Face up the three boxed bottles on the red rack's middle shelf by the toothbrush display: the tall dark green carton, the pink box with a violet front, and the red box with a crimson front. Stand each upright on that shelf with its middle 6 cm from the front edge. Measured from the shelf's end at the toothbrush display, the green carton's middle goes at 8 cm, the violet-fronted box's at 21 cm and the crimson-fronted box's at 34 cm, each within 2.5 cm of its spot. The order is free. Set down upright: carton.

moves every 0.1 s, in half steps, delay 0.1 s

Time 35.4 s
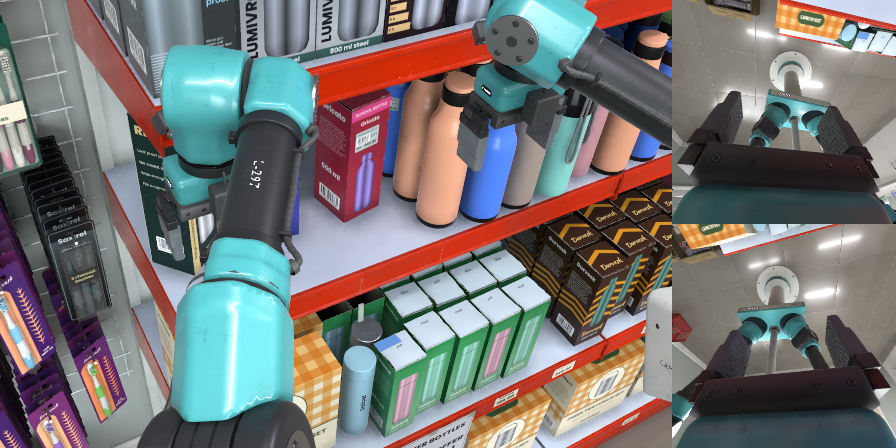C543 R556633430500600500588500547094 L471651407501600500588499547094

hold
R498504502502500502500
R496508506504498506500
R493516514509494514500
R489526520513492520500
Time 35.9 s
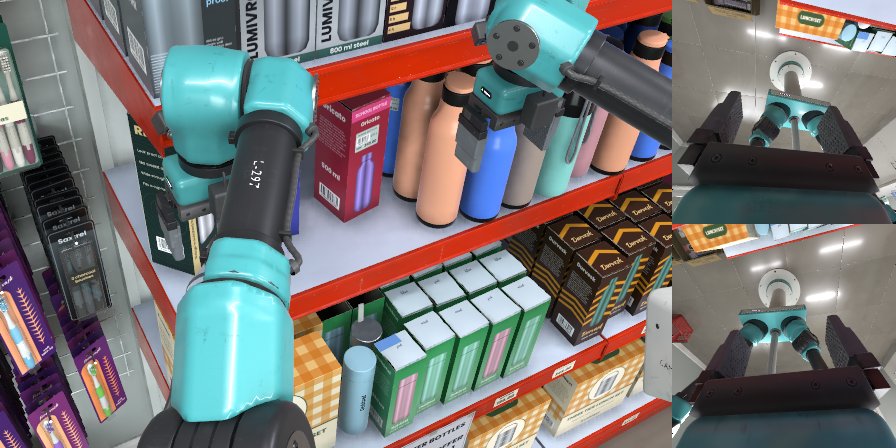C543 R555635432494600503587503549094 L471651407501600500588499547094

R487534525515492525500
R483538529517490527500
R483538529519488529500
R483538531519488531500
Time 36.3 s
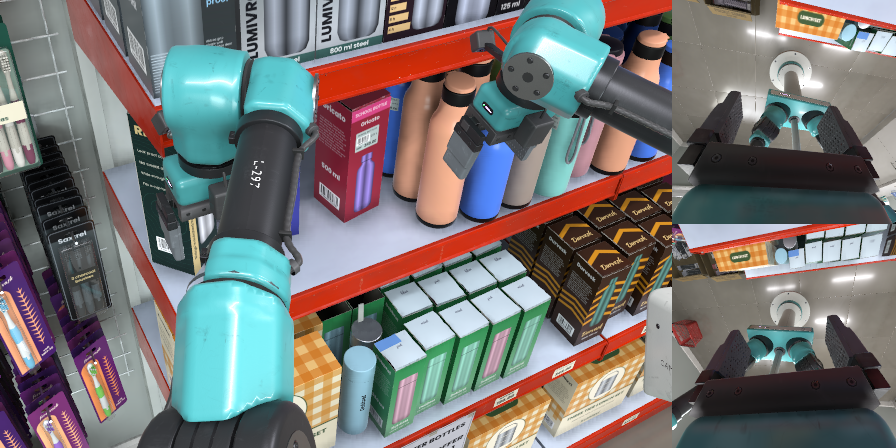C543 R551643438474596514581513556094 L471651407501600500588499547094

R485538531519490531500
R483538531521490529500
R485536529521490529500
R485536531521490529500
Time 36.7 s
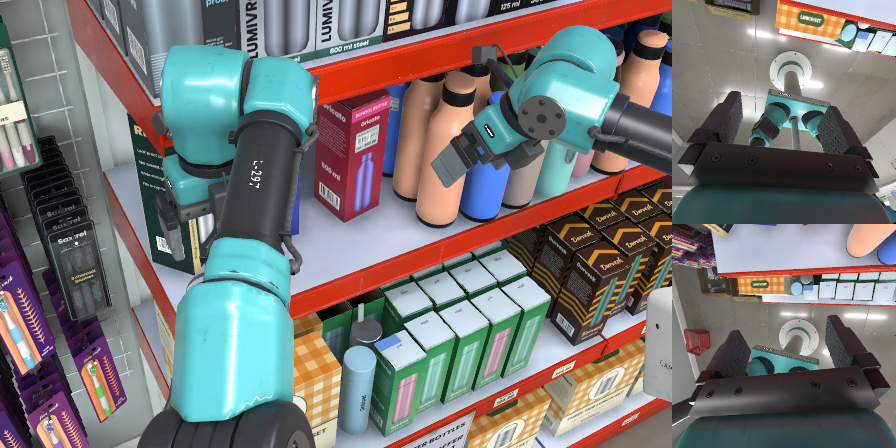C543 R547651444452584525573522565094 L471651407501600500588499547094

R483538531521490529500
R483538531521490529500
R485536531523492529500
R485536529523496529500
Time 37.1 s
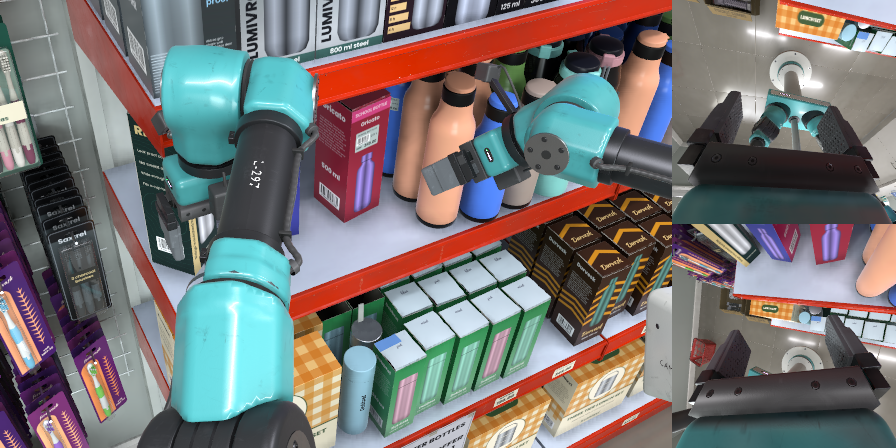C543 R544659451434567534563525574094 L471651407501600500588499547094

R485538531525498527500
R485538533525500527500
R487538533527506525500
R487538535527510523500
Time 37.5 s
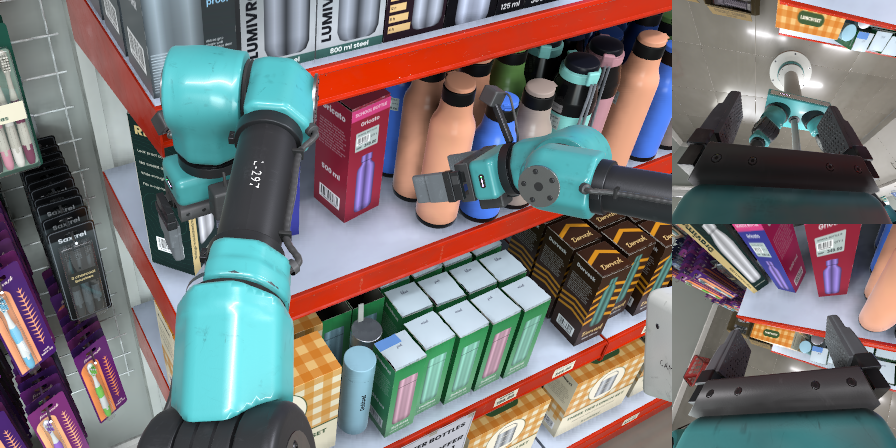C543 R541668458423545545559522578094 L471651407501600500588499547094

R487534533525510517500
R487532537525514513500
R486532541524518511500
R482534547522520509500
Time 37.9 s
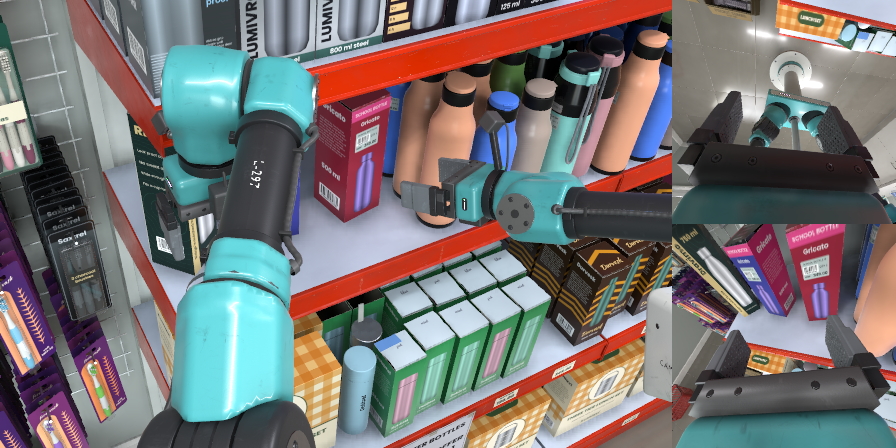C543 R537675466424526560564515575094 L471651407501600500588499547094

R478536555524524507500
R472530563524526505500
R469526569522526503500
R467520569520524503500
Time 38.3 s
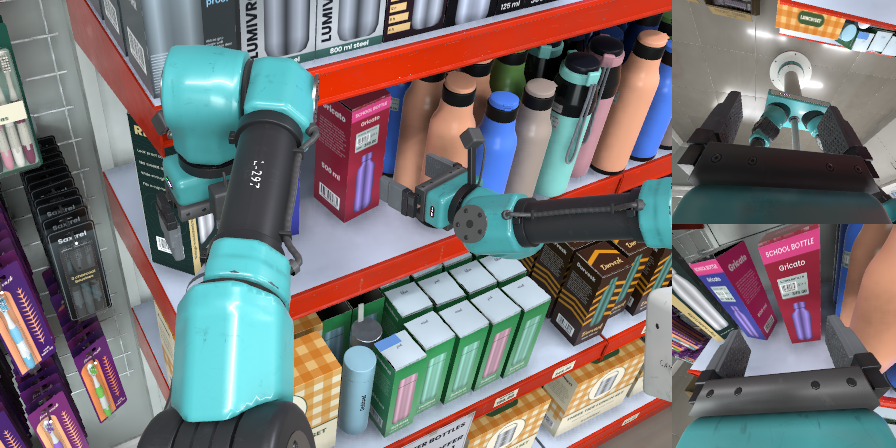C543 R532682480436511576577505564094 L471651407501600500588499547094

R468512563518522503500
R472506551514518503500
R481500535510514502500
R491498516506508502500
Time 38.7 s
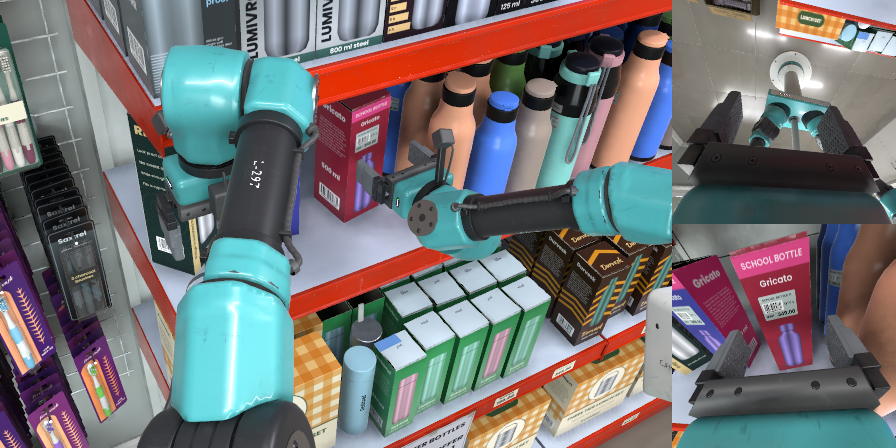C543 R526683491447501585585500553094 L471651407501600500588499547094

R496500506
hold
hold
R490498512500496500500
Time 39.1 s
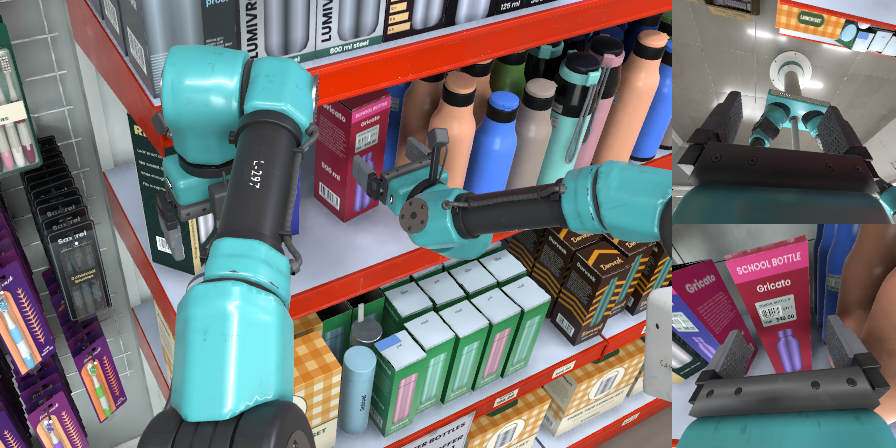C543 R526683492448500585585500552094 L471651407501600500588499547094

R481498527500490500500
R472498541500488500500
R466498549500488500500
R460498554500490500500
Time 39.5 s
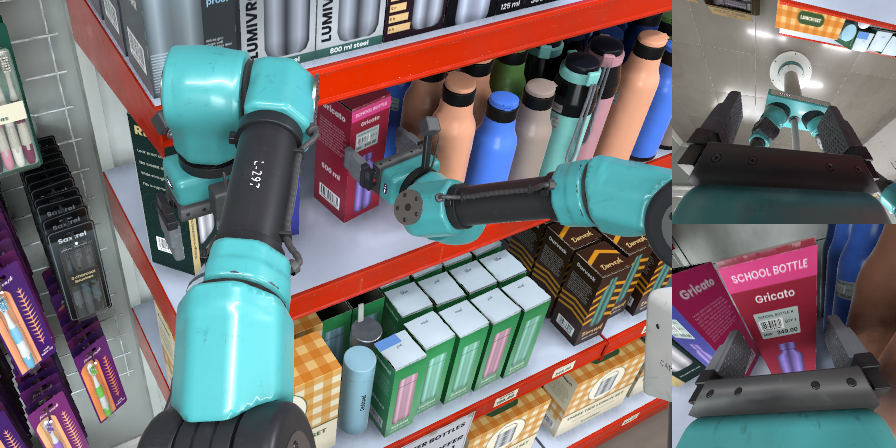C543 R520683500441500581581500559094 L471651407501600500588499547094

R462500549500492500500
R468500541
R477500529500498500500
R489500514
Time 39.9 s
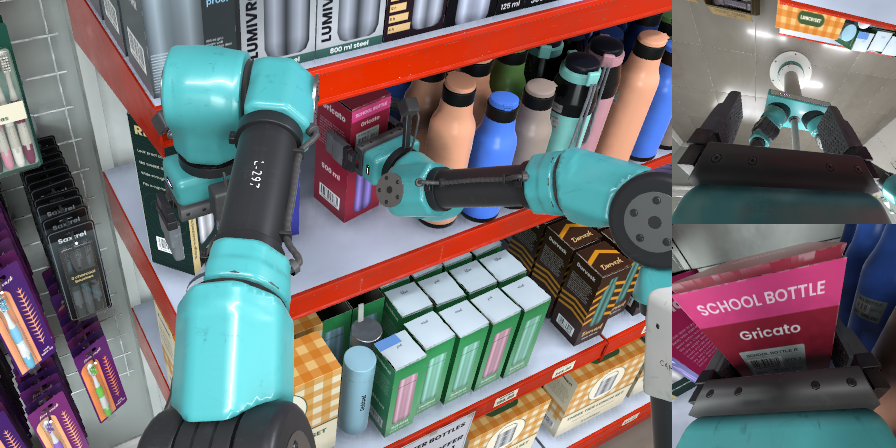C543 R513683509438500579579500562094 L471651407501600500588499547094

hold
hold
R500500500500500500495
hold
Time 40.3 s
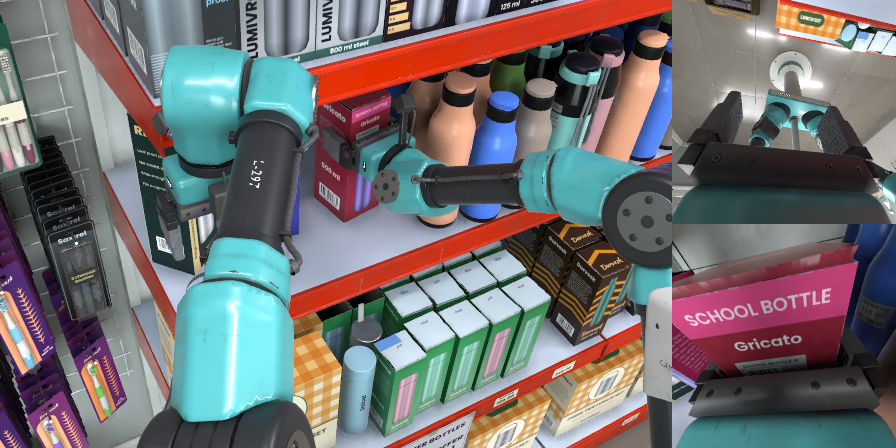C543 R512683510438500579579500562091 L471651407501600500588499547094

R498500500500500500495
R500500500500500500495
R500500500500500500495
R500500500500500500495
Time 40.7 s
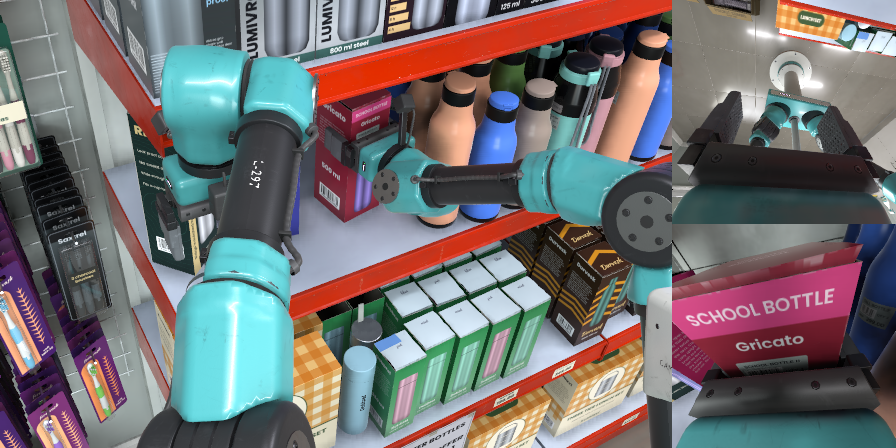C543 R512683510438500579579500562082 L471651407501600500588499547094

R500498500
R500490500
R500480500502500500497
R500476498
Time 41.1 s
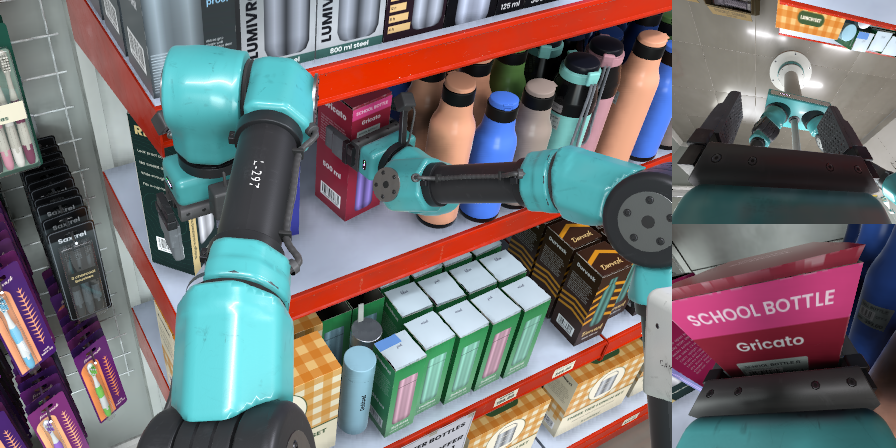C543 R512681510438500579579500562082 L471651407501600500588499547094

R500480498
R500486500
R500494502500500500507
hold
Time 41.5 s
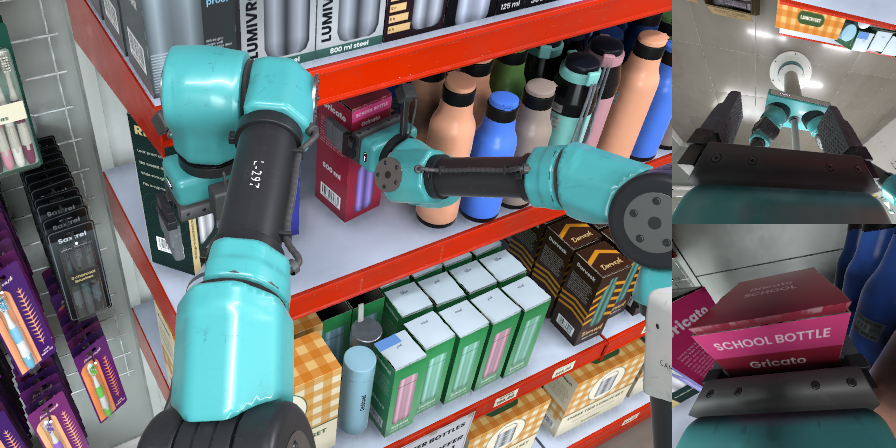C543 R512678510438500579579500562083 L471651407501600500588499547094

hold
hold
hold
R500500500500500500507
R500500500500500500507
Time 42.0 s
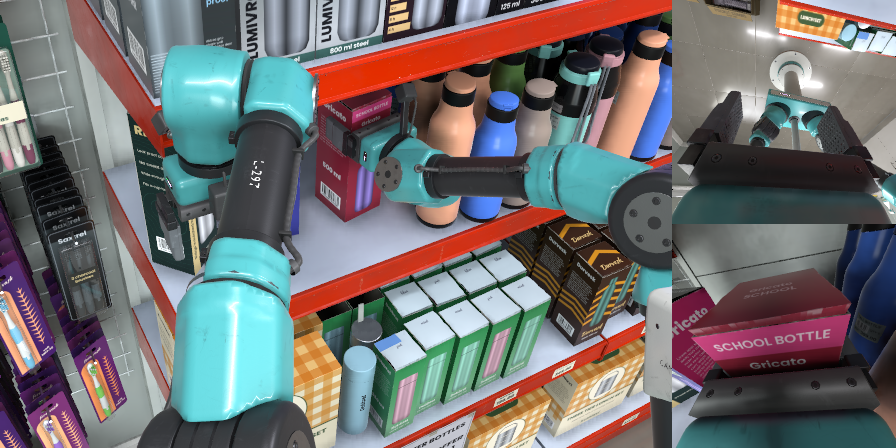C543 R512678510438500579579500562081 L471651407501600500588499547094

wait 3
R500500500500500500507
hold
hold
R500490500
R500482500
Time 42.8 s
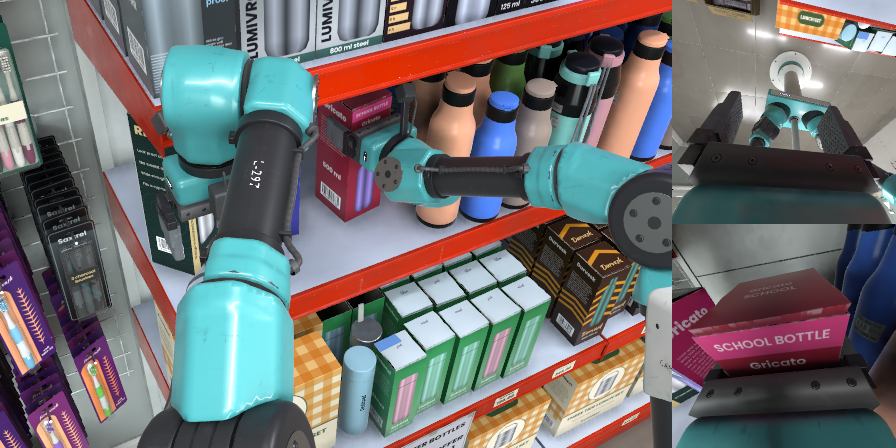C543 R512677510438500579579500562081 L471651407501600500588499547094

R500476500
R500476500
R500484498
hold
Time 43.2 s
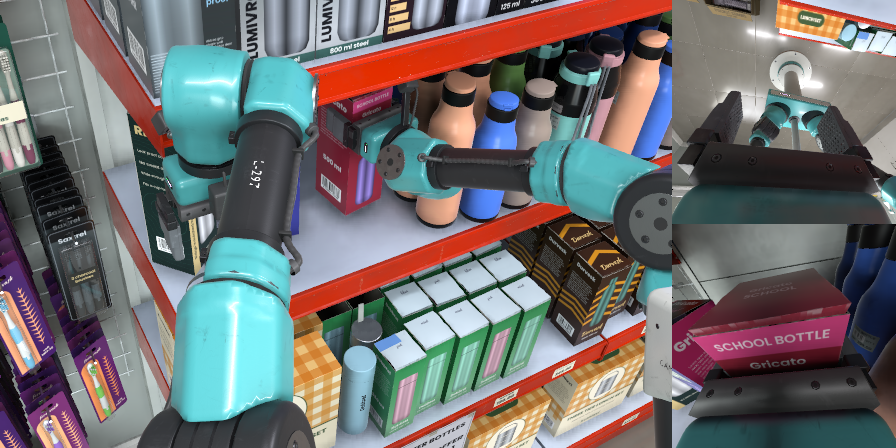C543 R512673510438500579579500562081 L471651407501600500588499547094

hold
hold
R504500488500502500500
R507500474500504500500
R512500452500508500500
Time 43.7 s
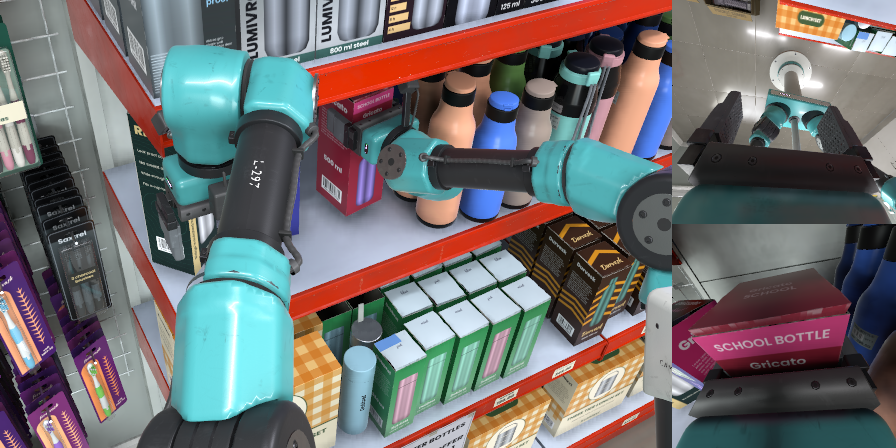C543 R513673507439500579579500561081 L471651407501600500588499547094

R517500433500512500500
R521500419500514500500
R521502417500514500500
R519506427500512500500
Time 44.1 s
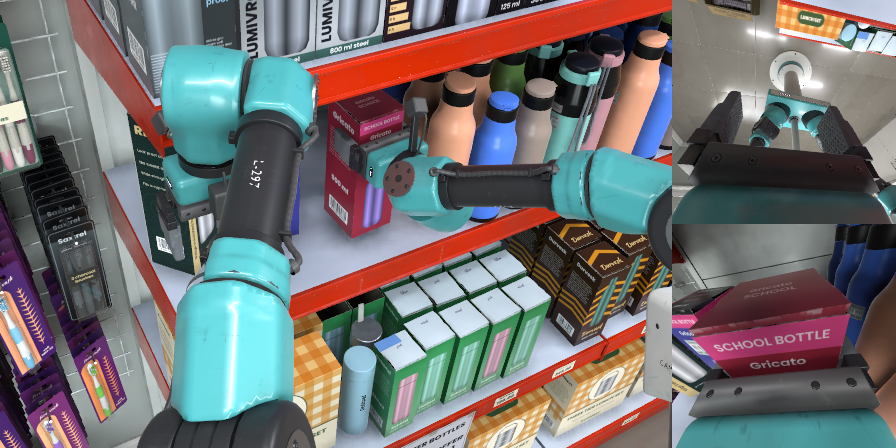C543 R517673491447500585585500553081 L471651407501600500588499547094

R516514441500510500500
R509520466
R503524486
R500516496
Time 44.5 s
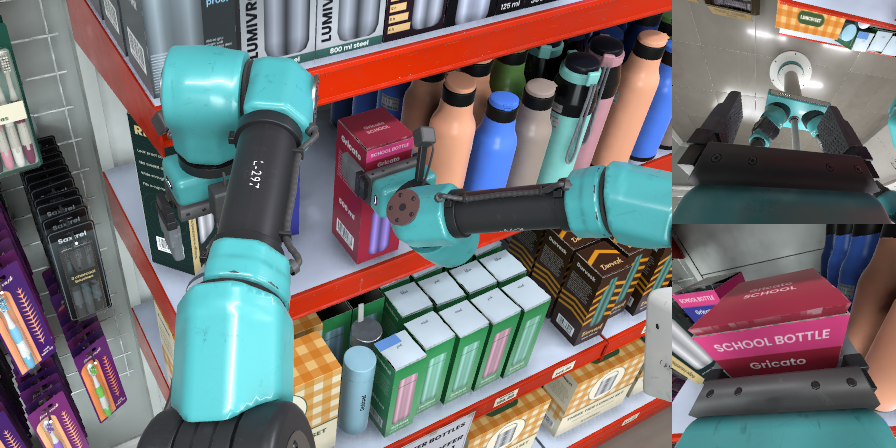C543 R520677482451500587587500549081 L471651407501600500588499547094

hold
hold
hold
R500502500500500500513
hold
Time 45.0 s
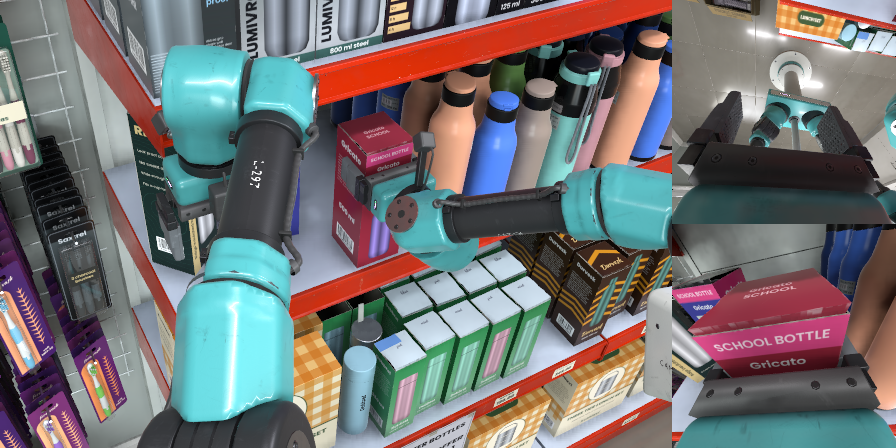C543 R520678482451500587587500549081 L471651407501600500588499547094

hold
hold
hold
hold
R506500490
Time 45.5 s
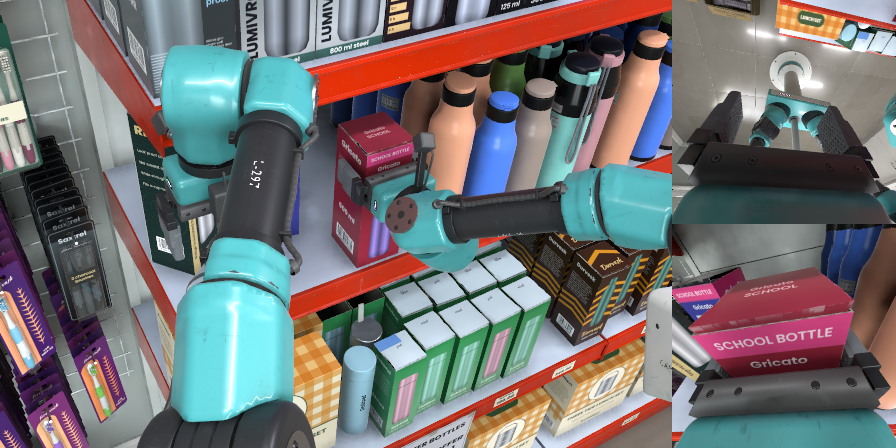C543 R520678482451500587587500549094 L471651407501600500588499547094

R513500475
R524498457
R530500443
R523502433500502500500
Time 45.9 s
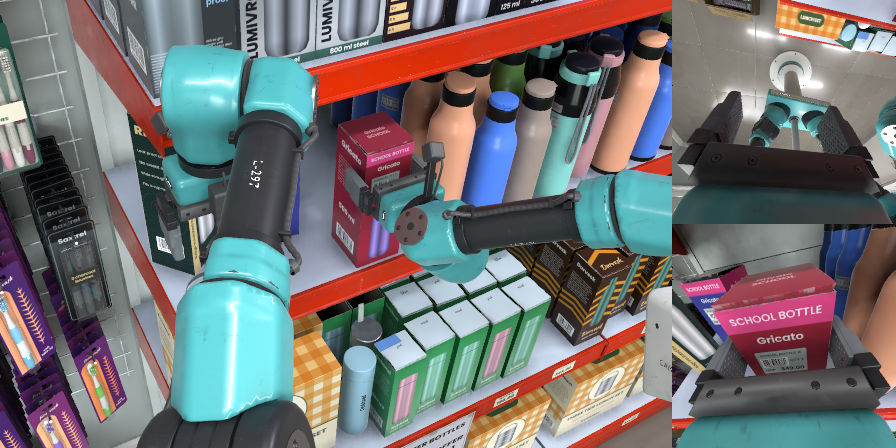C543 R524678473451500587587500549094 L471651407501600500588499547094

R505502434500504500500
R474504439500506500500
R442510448500510500500
R422512453500512500500
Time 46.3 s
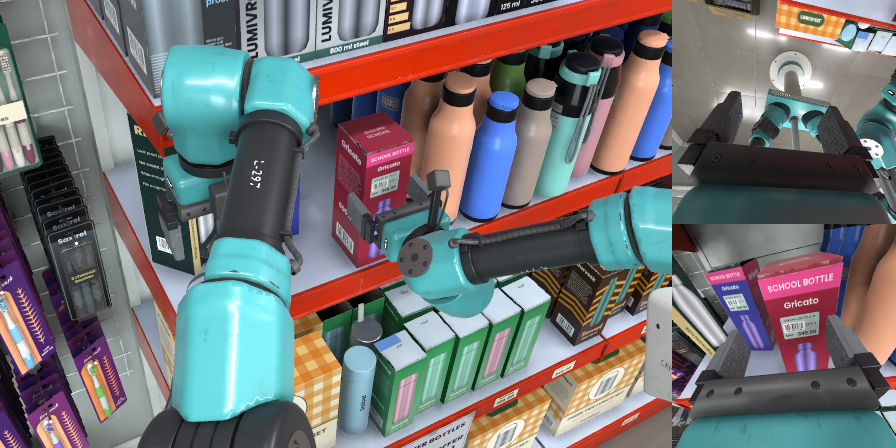C543 R519679460456500590590500544094 L471651407501600500588499547094

R418512459500512500500
R411512471500510500500
R412512489500510500500
R419510517500508500500
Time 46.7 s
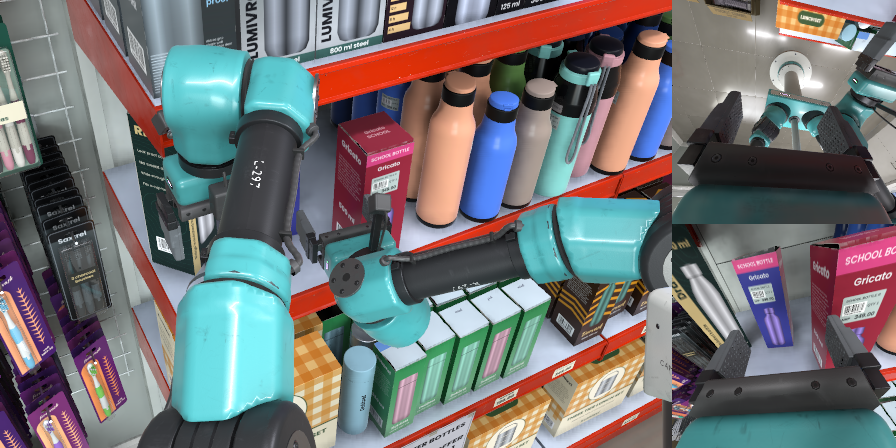C543 R501682454463500593593500537094 L471651407501600500588499547094

R432506543500506500500
R450504562
R463502569
R476500563500500500500
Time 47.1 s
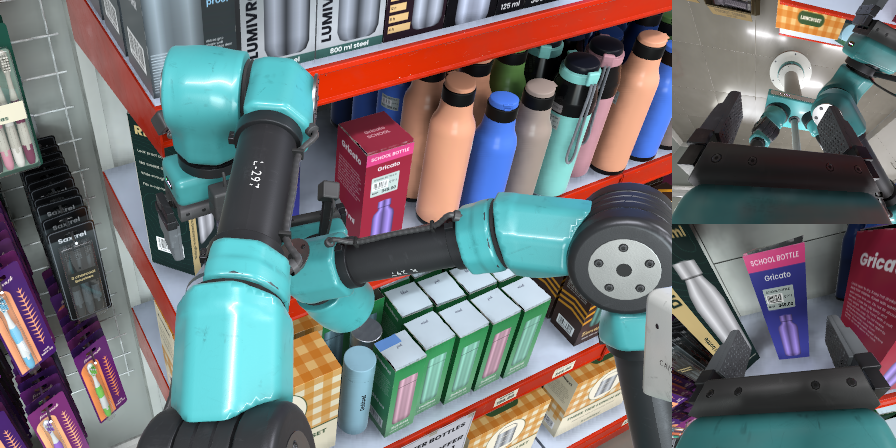C543 R489683465466500594594500534094 L471651407501600500588499547094

R484500551
R491498528
R496500512
hold
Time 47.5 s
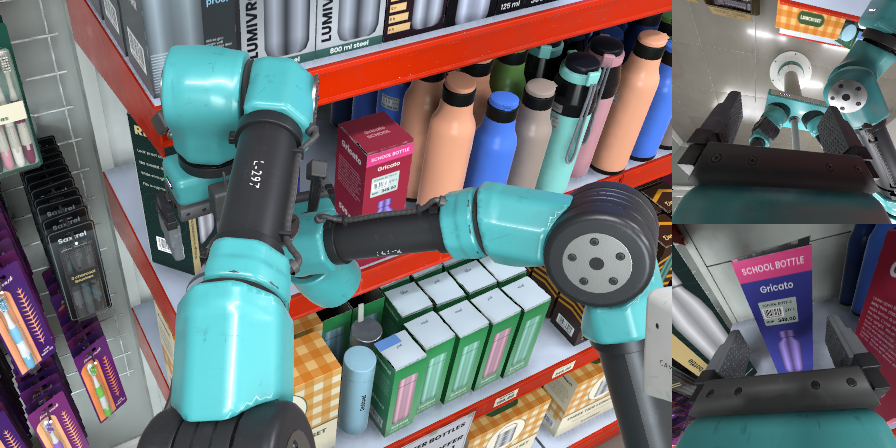C543 R486683473467500594594500533094 L471651407501600500588499547094

hold
R495500514
R489500532
R482500553
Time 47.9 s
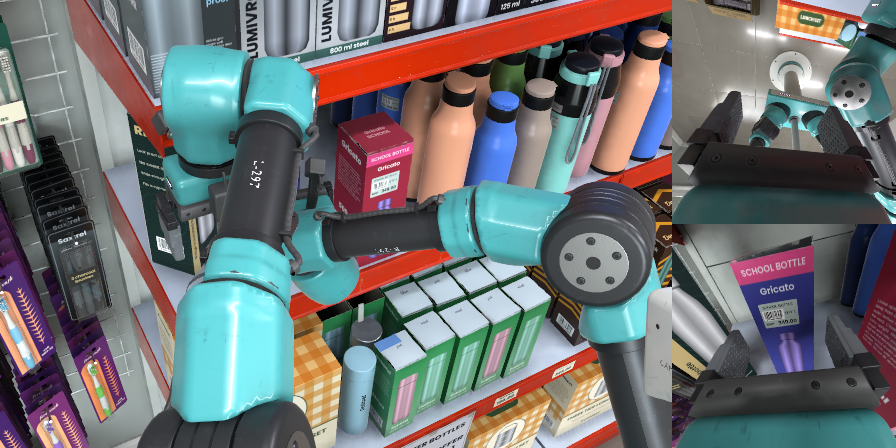C543 R485683476466500594594500534094 L471651407501600500588499547094

R478498565
R477500569
R478500565
R482502551
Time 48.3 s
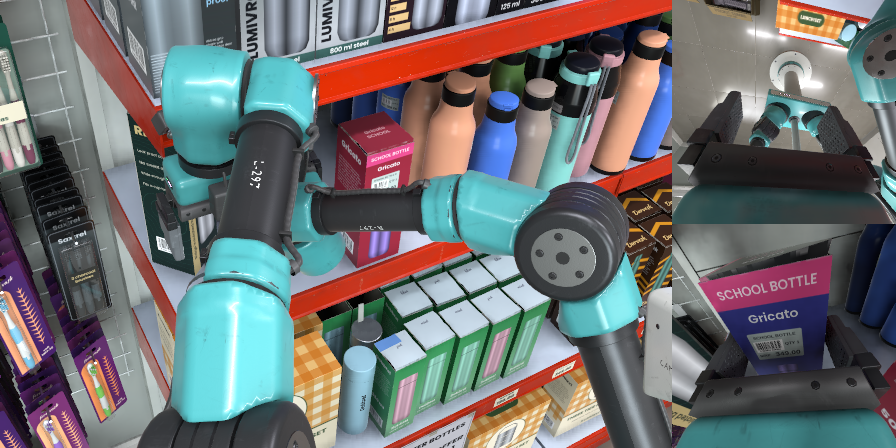C543 R480683490467500594594500533094 L471651407501600500588499547094

R487500537
R493498520
hold
hold
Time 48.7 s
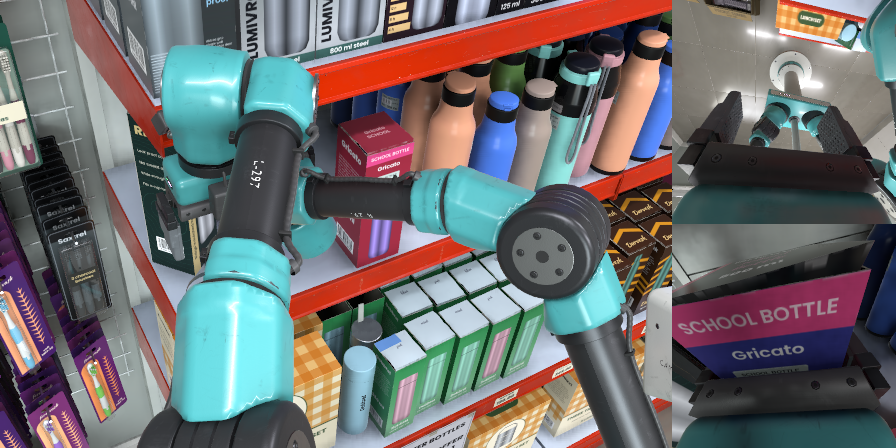C543 R478682495466500594594500534094 L471651407501600500588499547094

R500500500500500500497
hold
R500500500500500500497
hold
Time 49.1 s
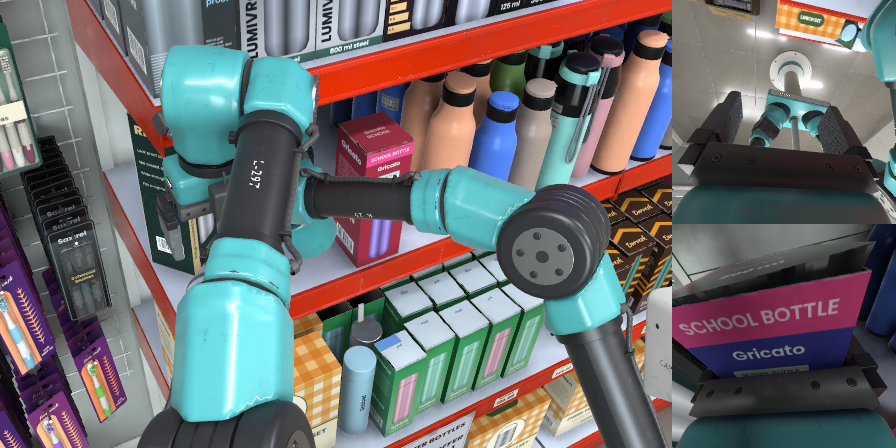C543 R478682495466500594594500534088 L471651407501600500588499547094

R500500500500500500497
hold
R500500500500500500497
hold
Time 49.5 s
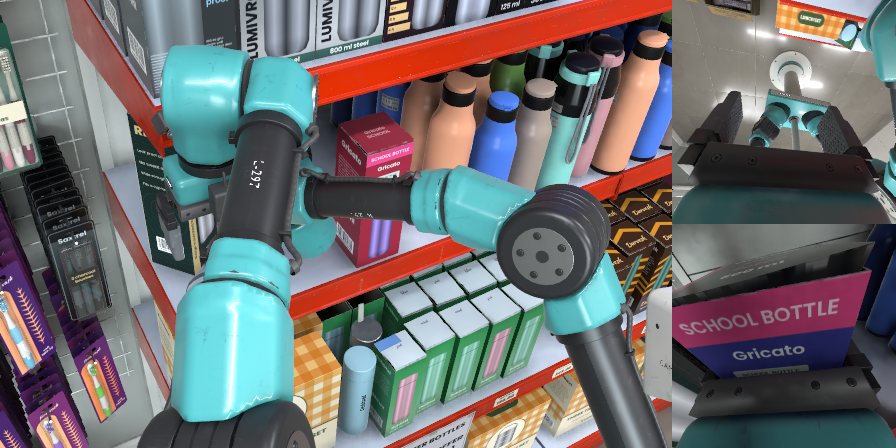C543 R478682495466500594594500534082 L471651407501600500588499547094

R500500500500500500497
hold
R500500500500500500497
R500492500
R500482500500500500497
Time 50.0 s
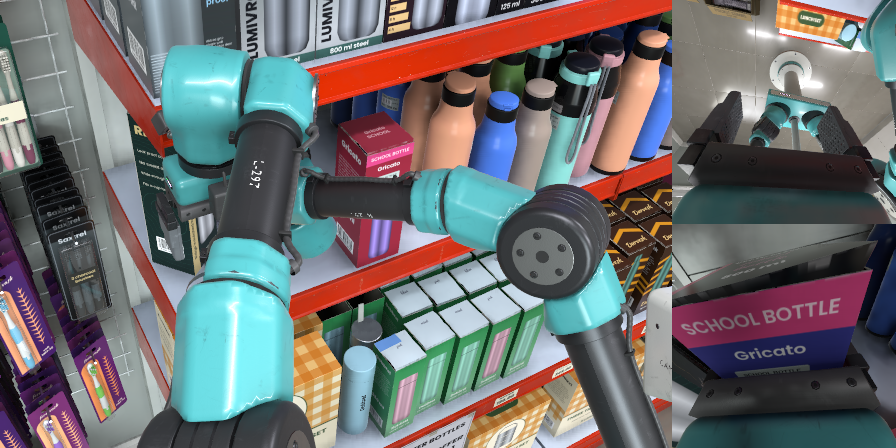C543 R478682495466500594594500534081 L471651407501600500588499547094

R500474500
R500476500
R500484500
hold
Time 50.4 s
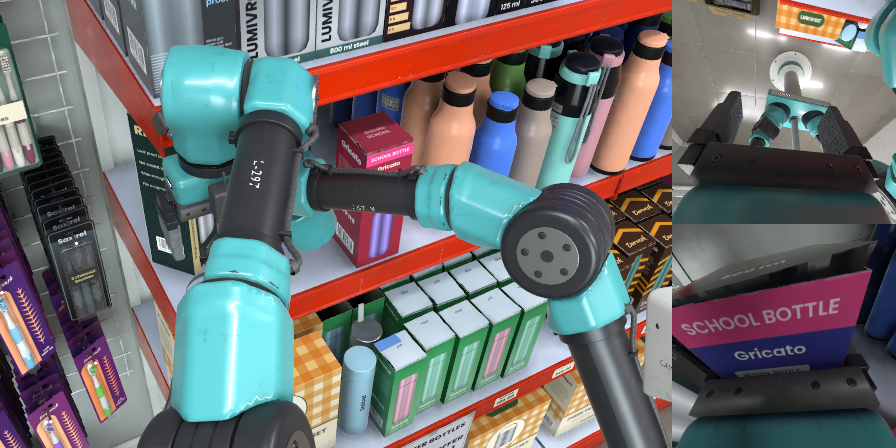C543 R478678495466500594594500534081 L471651407501600500588499547094

hold
hold
R506500488500498500500
R513500471500496500500
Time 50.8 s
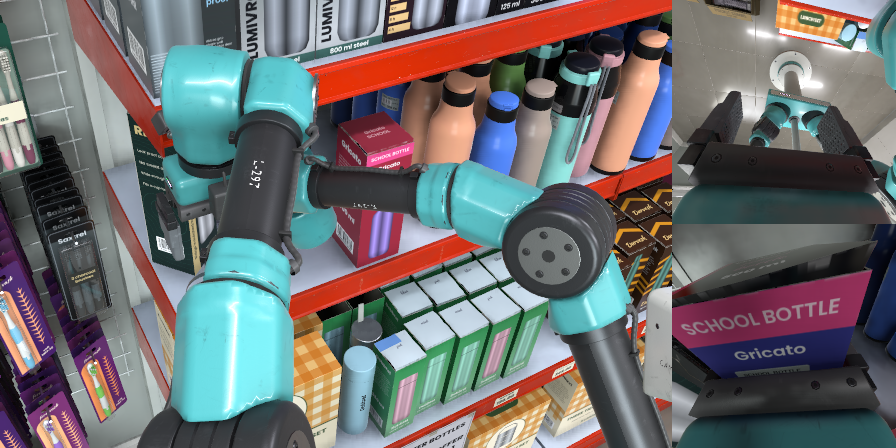C543 R478678494466500594594500534081 L471651407501600500588499547094

R522498449500492500500
R529502433500488500500
R537500423500486500500
R537502419500486500500
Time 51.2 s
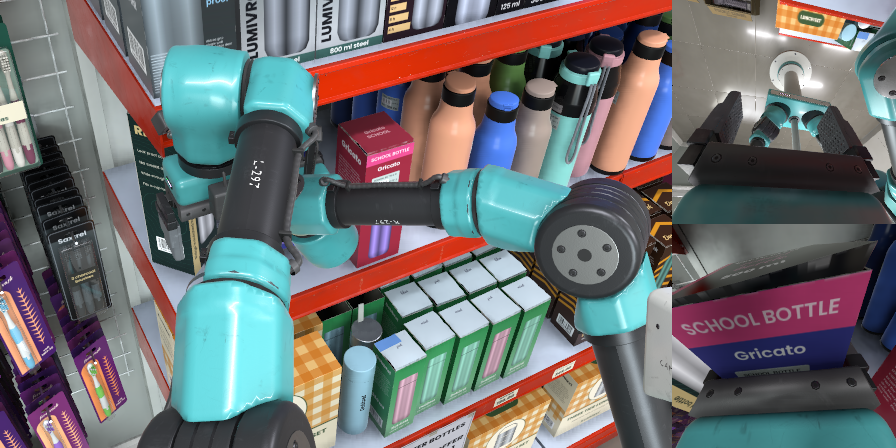C543 R485678481458500591591500542081 L471651407501600500588499547094

R533506427500488500500
R528512441500490500500
R517520465500494500500
R505524486
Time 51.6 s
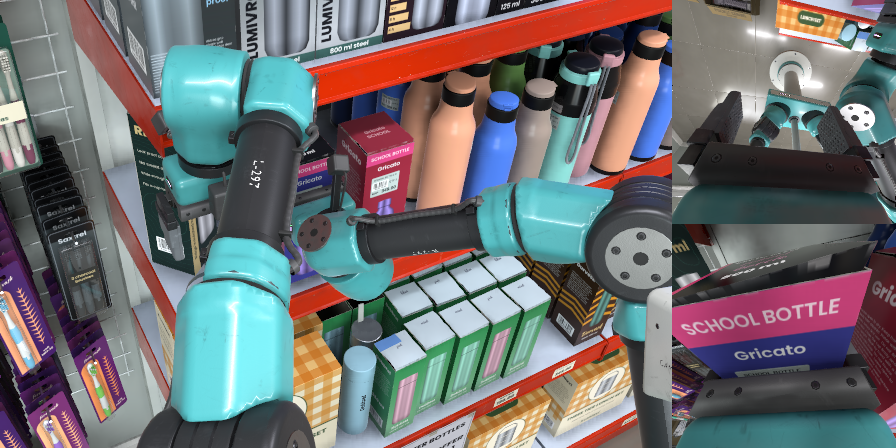C543 R491681468452500587587500548081 L471651407501600500588499547094

R500518498
hold
hold
hold
R500502500500500500513
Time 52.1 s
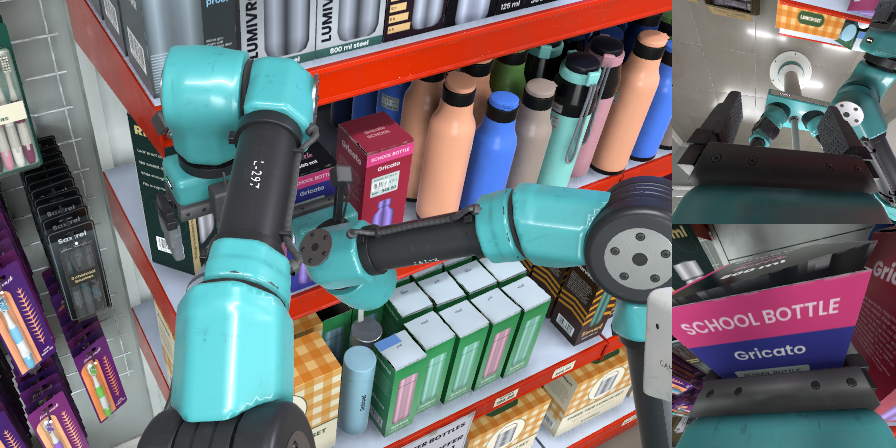C543 R491683467452500587587500548081 L471651407501600500588499547094

hold
hold
hold
hold
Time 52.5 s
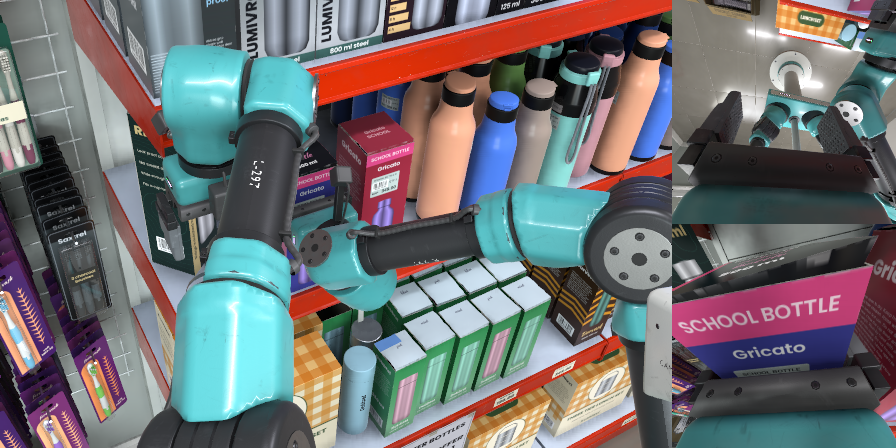C543 R491683467452500587587500548094 L471651407501600500588499547094

hold
R508500488 L496504502504502500500
R517500471 L490506504510504500500
R528498449 L482510507518508501500
R537500433 L474516511524510501500
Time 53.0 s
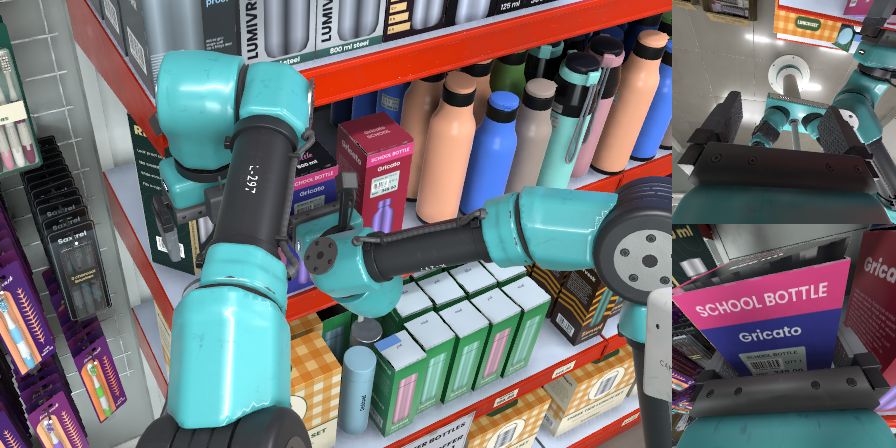C543 R494683461451500587587500549094 L469653408501600508590496544094

R549498424 L468520513530512501500
R559496426 L467522515532514503500
R578492437 L466522513534514503500
R588492457 L467520515534514503500
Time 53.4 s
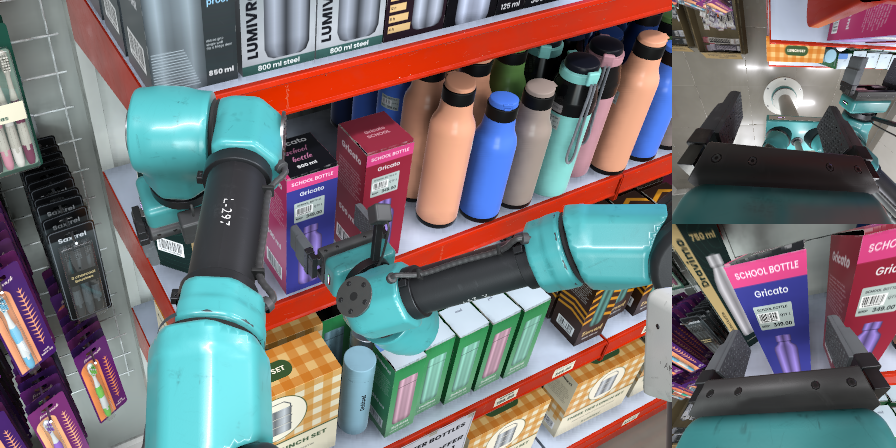C543 R508682446451500587587500549094 L462658411501595530594488533094

R599488472 L467520515534516501500
R606484486 L467520515534516501500
R600484494 L466520513534514503500
R590488495 L466520513534514503500
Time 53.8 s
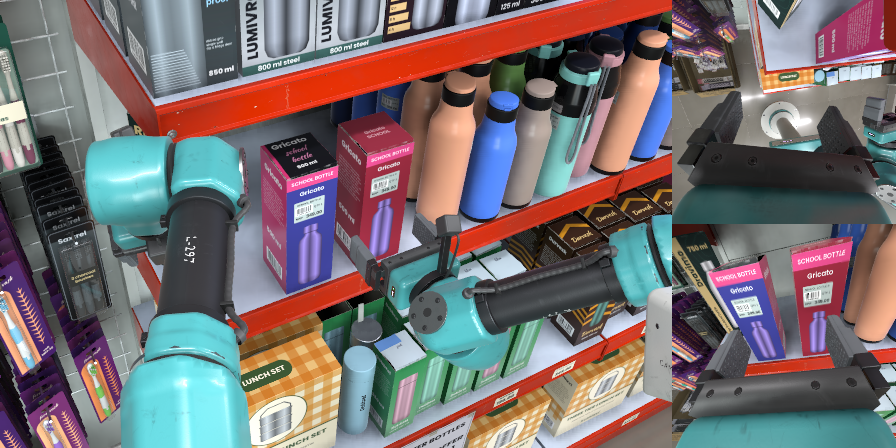C543 R529679441451500587587500549094 L454662414505585553597483519094

R568492495 L466520513534514501500
R544494496 L466520511534514501500
R520496499 L466520511532514501500
L468518511532514503500
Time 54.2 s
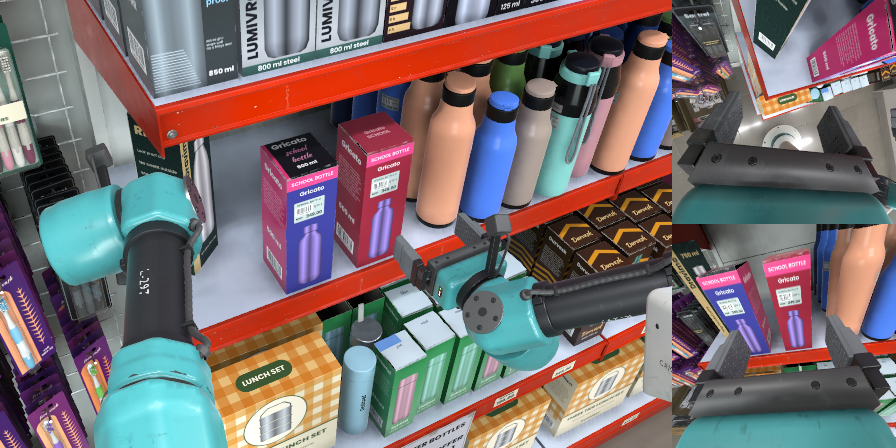C543 R540678441451500587587500549094 L447666417511569572598481503094

L466520513534514503500
L466520511534514501500
L468518513532514501500
L470518513532514503500
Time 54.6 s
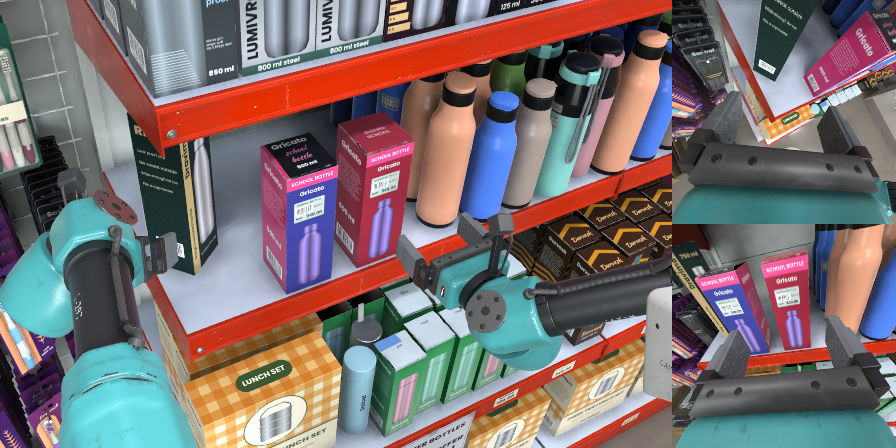C543 R540678441451500587587500549094 L440670420519548585598483488094

L473518517532514503500
L475516519532514501500
L477516523532514501500
L477516527532514501500
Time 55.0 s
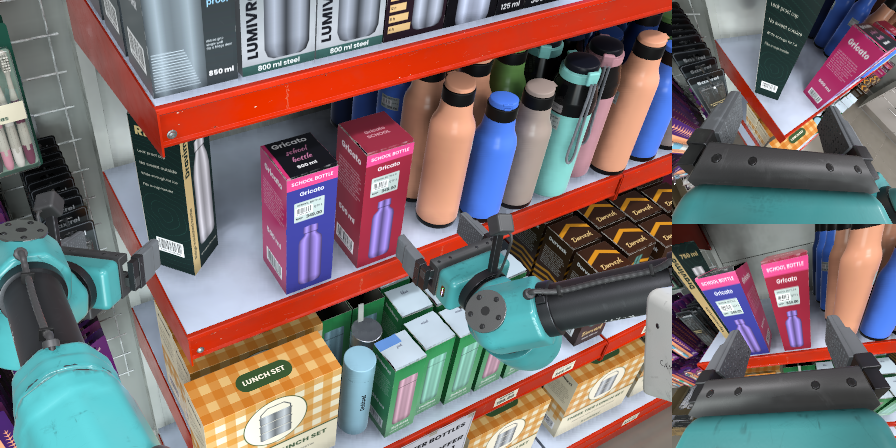C543 R540678441451500587587500549094 L434674424527527592596489475094

L483518535532514501500
L488516545530514503500
L496514560528512503500
L507512574524510501500
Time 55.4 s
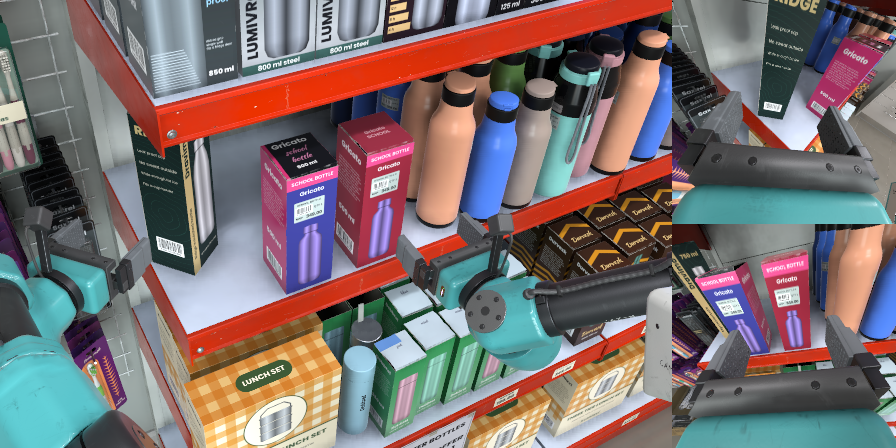C543 R540678441452500587587500548094 L431677434536507593593498464094

L521508579514506499500
L527504577506502500500
L526502565
L522500549
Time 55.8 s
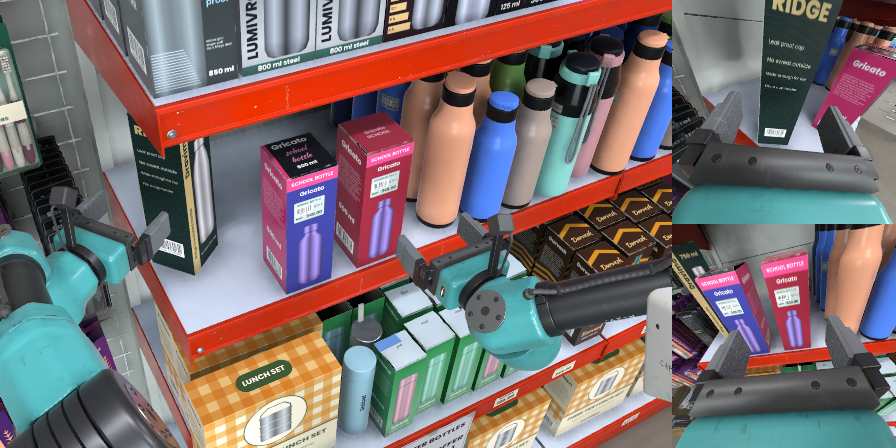C543 R540678441452500587587500548094 L436679450539500592592500461094

L513500528
L504500510
hold
hold
